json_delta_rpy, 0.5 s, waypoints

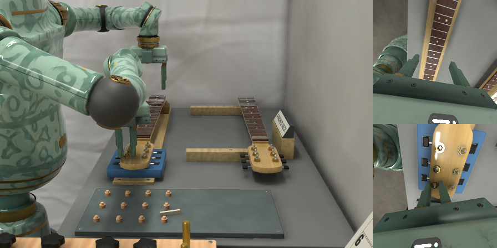R 321 -46 53, 0 0 -100, 94 34 0, 20. L 343 314 141, 0 0 -100, 100 0 0, 75. Base. Camera 502 -1183 469, -3 96 -29, 100 3 -1

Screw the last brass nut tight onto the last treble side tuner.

{"right": {"position": {"x": -0.1, "y": -0.7, "z": 0.0}, "rotation": {"roll": -0.2, "pitch": -0.3, "yaw": 64.9}}, "left": {"position": {"x": 0.0, "y": 0.0, "z": 0.1}}, "base": {"forward": 0.0, "left": -0.1, "turn_left": 0.0}}
